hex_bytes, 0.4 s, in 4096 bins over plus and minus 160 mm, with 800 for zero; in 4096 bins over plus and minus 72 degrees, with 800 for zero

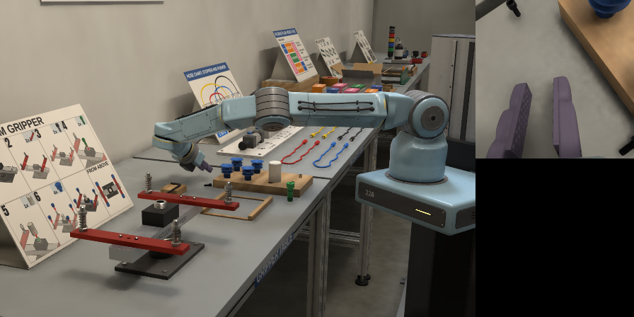R -88 500 1817, 54 63 56, 72 -1 -69, 22. Base. Camera 511, 0 25 97, 100 -1 0

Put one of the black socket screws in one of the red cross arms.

7D57F181F7F07FB80CB35800800800
